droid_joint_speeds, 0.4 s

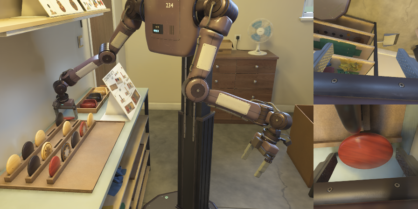R joints 10 38 31 29 -29 -58 -56, 281 -676 21, -14 -12 -98, 63 -78 0, 102. L joints 25 -7 137 94 -50 -103 -123, 86 411 70, 35 -29 -89, 64 77 0, 110. Torso joints 943. Base. Camera 992 775 696, -67 -65 -37, -69 72 -2

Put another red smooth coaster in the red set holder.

[0.01, 0.00, 0.00, -0.02, 0.00, 0.01, -0.01, 0.43, 0.00, 0.00, 0.00, 0.00, 0.00, 0.00, 0.00, 0.00, 0.000, 0.000, 0.000, 0.000]
